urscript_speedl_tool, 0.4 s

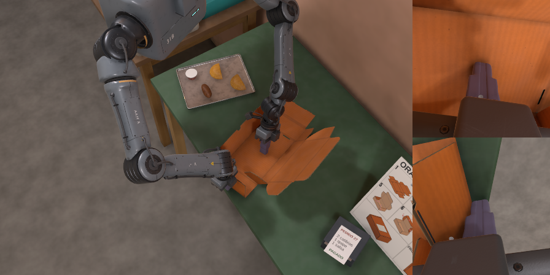R -30 1597 780, 6 100 7, -65 9 -75, 0. L 121 1602 934, -13 95 -30, -66 -31 -69, 0. Base. Camera 1618, -6 85 53, 100 7 0

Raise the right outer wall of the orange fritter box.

speedl(in_tool([-0.001, -0.023, -0.049, 0.65, 0.00, -0.02]), a=5) # right
rq_move(249) # right
speedl(in_tool([0.000, 0.000, 0.000, 0.00, 0.00, 0.00]), a=5) # left
rq_move(255) # left
set_base([0.000, 0.000, 0.000])
